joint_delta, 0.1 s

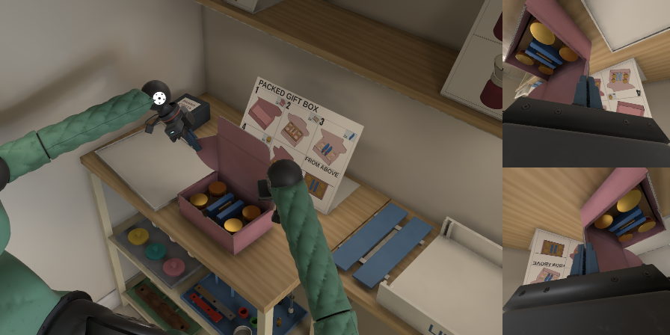R joints 33 37 -29 111 46 -84 10, 817 -233 178, 48 26 -84, -48 88 0, 2. L joints 62 28 -58 78 81 -73 -37, 950 62 177, 13 -53 -84, 97 23 0, 2. Torso joints 811. Base. Camera -239 -563 1225, 71 27 -65, 36 -93 0

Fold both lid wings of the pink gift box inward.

R497484495515442475581498 L488513499542454528606498 B500500500
